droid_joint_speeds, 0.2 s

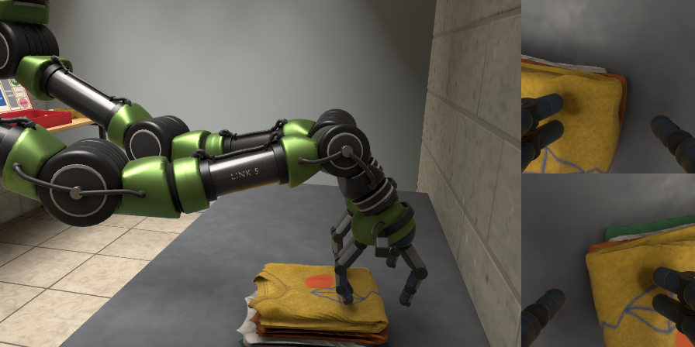R joints -14 58 45 -11 -64 -160, 815 -55 916, 0 4 -100, -100 6 0, 68, tips 0 -42 146, 12 42 146, -12 42 146. L joints -13 57 47 -11 -64 -160, 815 66 917, 1 -3 -100, 100 8 0, 68, tips 0 42 146, 12 -42 146, -12 -42 147. Torso joints 533. Base. Camera 705 -676 1268, -11 96 -26, 99 12 1

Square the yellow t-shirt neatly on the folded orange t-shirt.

[0.00, 0.02, -0.04, 0.01, -0.07, -0.01, 0.41, 0.000, -0.013, 0.000, 0.000, 0.014, 0.000, 0.000, 0.013, 0.000, 0.00, 0.03, -0.04, 0.03, -0.08, -0.01, 0.41, 0.000, 0.013, 0.000, 0.000, -0.009, 0.000, 0.000, -0.008, 0.000, 0.000, 0.000, 0.000, 0.00]
